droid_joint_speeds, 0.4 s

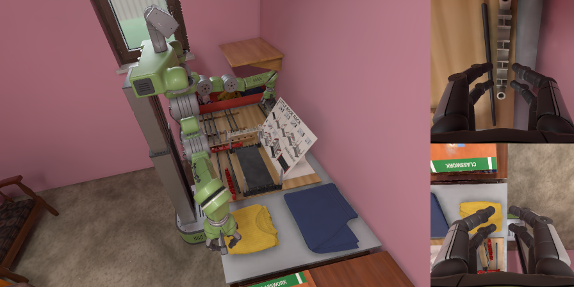R joints 85 15 88 12 115 153 -149, 127 -688 272, 0 0 -100, -100 0 0, 23, tips 18 -20 147, 18 19 147, -18 19 147, -18 -20 146. L joints 8 44 24 22 137 107 -45, 667 318 79, 0 16 -99, 100 -6 -1, 31, tips 18 24 146, 18 -24 146, -18 -23 146, -18 23 147. Torso joints 712. Base. Camera 138 -988 952, 4 75 -66, 98 -17 -13

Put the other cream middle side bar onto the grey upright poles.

[0.00, 0.00, 0.00, 0.00, 0.00, 0.00, 0.00, 0.82, 0.000, 0.000, 0.000, 0.000, 0.000, 0.000, 0.000, 0.000, 0.000, 0.000, 0.000, 0.000, 0.00, 0.00, -0.01, 0.00, 0.01, -0.03, -0.01, 0.75, 0.000, 0.000, 0.000, 0.000, 0.000, 0.000, 0.000, 0.000, 0.000, 0.000, 0.000, 0.000, 0.000, 0.000, 0.000, 0.000]
